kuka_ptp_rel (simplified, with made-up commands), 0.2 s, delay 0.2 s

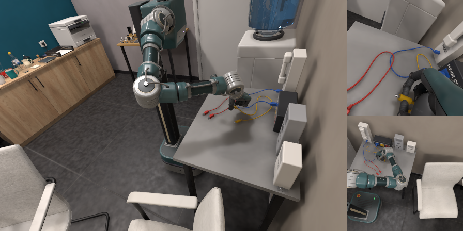R joints 23 63 -40 106 86 -60 -35, 423 -218 60, -15 -2 -99, 47 88 -9, 0, tips 18 35 105, 22 56 108, 6 45 62, -10 44 55, -22 42 50. Torso joints 750. Base. Camera 473 -906 624, -38 67 -64, 92 36 -17

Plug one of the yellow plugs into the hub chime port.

PTP_REL {A1 -0.82, A2 -1.45, A3 0.34, A4 3.01, A5 -12.25, A6 -0.82, A7 20.33}
GRIP(0.4)
SET_thumb({thumb_x -0.8, thumb_y -1.4, thumb_z 0.1})
SET_index({index_x -0.1, index_y 1.0, index_z 1.1})
